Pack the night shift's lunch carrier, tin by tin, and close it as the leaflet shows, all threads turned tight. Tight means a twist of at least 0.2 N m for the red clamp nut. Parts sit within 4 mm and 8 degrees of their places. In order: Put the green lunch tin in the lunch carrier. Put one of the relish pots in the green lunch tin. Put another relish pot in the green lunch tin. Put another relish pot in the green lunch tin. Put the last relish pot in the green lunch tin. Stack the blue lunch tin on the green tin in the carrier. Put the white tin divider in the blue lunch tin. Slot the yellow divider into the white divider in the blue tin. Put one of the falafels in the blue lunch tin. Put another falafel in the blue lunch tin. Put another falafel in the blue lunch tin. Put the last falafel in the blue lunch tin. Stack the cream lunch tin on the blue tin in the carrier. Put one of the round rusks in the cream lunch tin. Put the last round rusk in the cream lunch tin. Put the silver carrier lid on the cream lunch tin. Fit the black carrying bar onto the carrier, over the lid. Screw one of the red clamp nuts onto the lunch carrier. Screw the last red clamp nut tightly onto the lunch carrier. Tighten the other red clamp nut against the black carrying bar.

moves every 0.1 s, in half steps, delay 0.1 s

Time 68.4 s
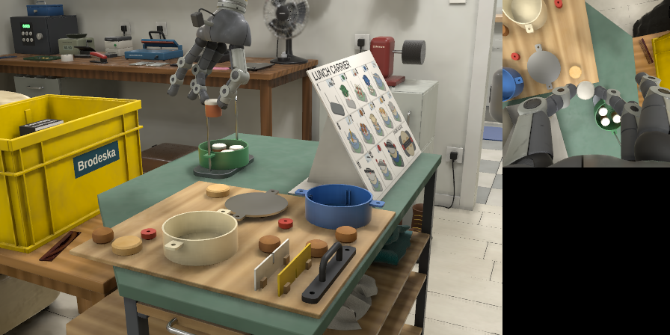C518 R478549545476595483433496574031t500470676i530594676m500525678r470595676e569436514

R486474618500542500500
R487494610500538500500
R488520596502532501500
R489550569502524501500
R493574542502516501500
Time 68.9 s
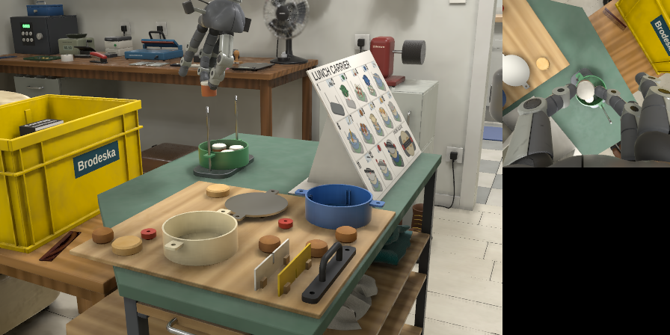C518 R474548575472596492463496593031t500470676i530594676m500525678r470595676e564447522

R497588520
R500590506501502503500
R501584498
R501570496
R501544498
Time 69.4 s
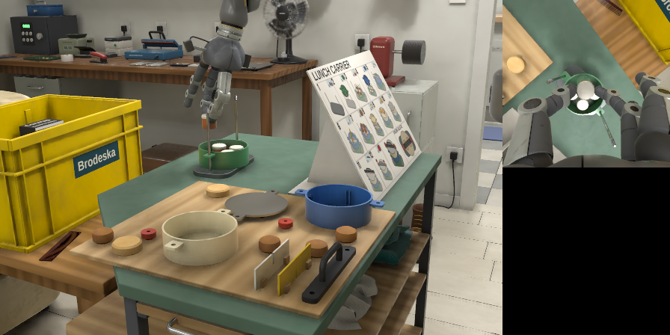C518 R474571579471596494468496595031t500470676i530594676m500525678r470595676e560459527

R500520500
R501506498
R501502498
hold
hold
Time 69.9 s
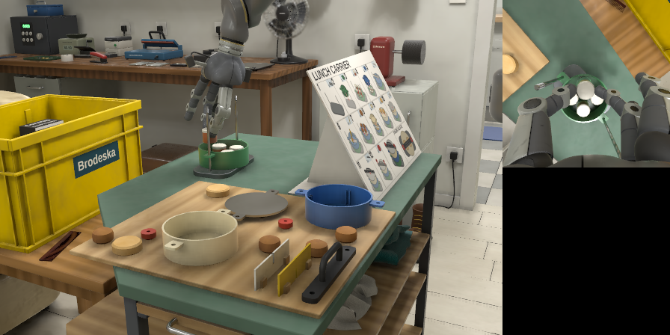C518 R474575579471595494468496594031t500470676i530594676m500525678r470595676e559460528

hold
R500512500
R500526500
R500542500
R500548500
R500542500
